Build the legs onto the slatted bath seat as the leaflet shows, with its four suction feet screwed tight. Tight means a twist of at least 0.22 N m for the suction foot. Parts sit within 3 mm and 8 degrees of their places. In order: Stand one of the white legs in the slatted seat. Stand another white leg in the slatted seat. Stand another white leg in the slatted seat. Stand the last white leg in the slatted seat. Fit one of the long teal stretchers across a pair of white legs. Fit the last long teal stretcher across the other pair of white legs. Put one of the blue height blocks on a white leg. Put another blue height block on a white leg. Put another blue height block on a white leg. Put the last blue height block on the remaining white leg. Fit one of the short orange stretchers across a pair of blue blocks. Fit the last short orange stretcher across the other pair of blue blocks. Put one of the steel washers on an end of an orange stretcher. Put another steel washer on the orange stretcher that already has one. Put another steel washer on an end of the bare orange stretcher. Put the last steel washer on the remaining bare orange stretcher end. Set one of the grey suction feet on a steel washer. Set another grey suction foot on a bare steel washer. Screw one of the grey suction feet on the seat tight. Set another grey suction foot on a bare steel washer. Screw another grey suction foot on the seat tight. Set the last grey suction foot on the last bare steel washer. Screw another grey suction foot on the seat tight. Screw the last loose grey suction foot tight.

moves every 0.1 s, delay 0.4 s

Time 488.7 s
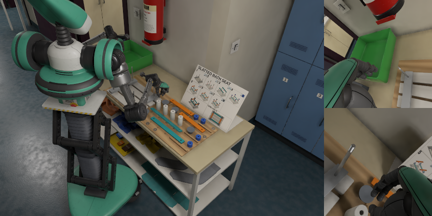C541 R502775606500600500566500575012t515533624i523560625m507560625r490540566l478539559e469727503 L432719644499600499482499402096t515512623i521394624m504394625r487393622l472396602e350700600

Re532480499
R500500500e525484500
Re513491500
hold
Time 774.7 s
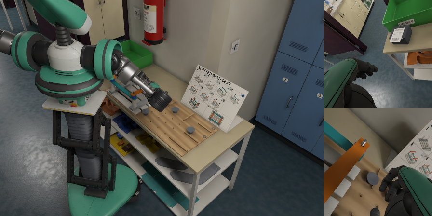C541 R489770594501600498574501567020t517523607i517571608m507544574r490540566l479539559e501703500 L311724625499600499483499402096t515512623i521394624m504394625r487393622l472396602e271626543

R547515467500510499500e497488483
R547515468500510499500e496492485
R548515467500509499500e495495486
R548515467500509500500e495497489
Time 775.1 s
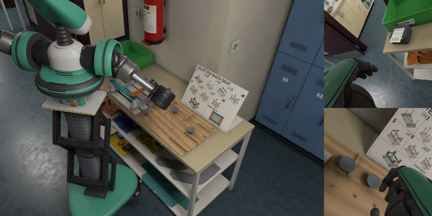C541 R508776581500600499582501557020t517523607i517571608m507544574r490540566l479539559e503692491 L310724625499600499483499402096t515512623i521394624m504394625r487393622l472396602e271626543

R547514467500509500500e496498492
R547514467501510499500e497500495
R547515467501509499500
R547515467500509499500
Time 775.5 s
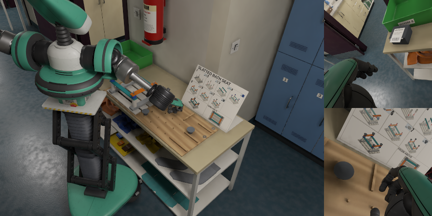C541 R530784565500600499590500544020t517523607i517571608m507544574r490540566l479539559e501688483 L310724625499600499483499401096t515512623i521394624m504394625r487393622l472396602e271626543

R547514468500509499500
R546514468500510499500e504504510
R544513469500509500500
R538510474500507500500
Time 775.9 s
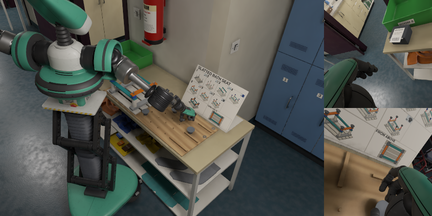C541 R549790552500600500595500532020t517523607i517571608m507544574r490540566l479539559e501688482 L310724625499600499483499401096t515512623i521394624m504394625r487393622l472396602e271626543

R528508481500506499500
R515504490
R505501496
hold
